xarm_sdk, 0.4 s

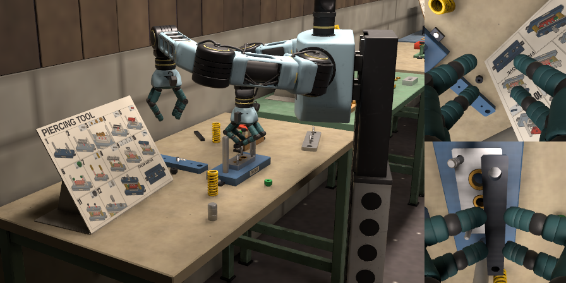R 290 -44 96, 0 -1 -100, -94 35 0, 12, tips 19 -14 108, 19 14 108, -19 14 108, -19 -14 108. L 483 158 245, -1 0 -100, 86 51 0, 34, tips 19 25 131, 19 -25 131, -19 -25 131, -19 25 131. Base. Camera 12 1694 665, 21 -93 -30, -98 -21 -1
right.set_servo_cartesian([289.7, -44.3, 95.6, 179.9, -0.5, -110.2])
right.set_gripper_position(95)
right.move_thumb(18.6, -14.2, 107.6)
right.move_index(18.6, 14.4, 107.5)
right.move_middle(-18.6, 14.1, 107.5)
right.move_ring(-18.6, -14.2, 107.6)
left.set_servo_cartesian([483.4, 158.4, 245.4, -179.7, -0.2, 120.6])
left.set_gripper_position(259)
left.move_thumb(18.7, 25.0, 131.3)
left.move_index(18.6, -25.2, 131.0)
left.move_middle(-18.6, -25.0, 131.2)
left.move_ring(-18.6, 25.1, 131.2)
base.move(0.0, 0.0, 0.0)

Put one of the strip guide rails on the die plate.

right.set_servo_cartesian([289.8, -44.2, 86.2, 179.9, -0.1, -110.2])
right.set_gripper_position(0)
right.move_thumb(18.6, -11.1, 105.8)
right.move_index(18.6, 9.9, 104.4)
right.move_middle(-18.6, 8.8, 104.1)
right.move_ring(-18.6, -7.8, 103.9)
left.set_servo_cartesian([483.3, 158.5, 245.3, -179.8, -0.2, 120.6])
left.set_gripper_position(262)
left.move_thumb(18.7, 25.2, 131.5)
left.move_index(18.6, -25.5, 131.0)
left.move_middle(-18.6, -25.4, 131.1)
left.move_ring(-18.6, 25.2, 131.1)
base.move(0.1, 0.2, 0.0)
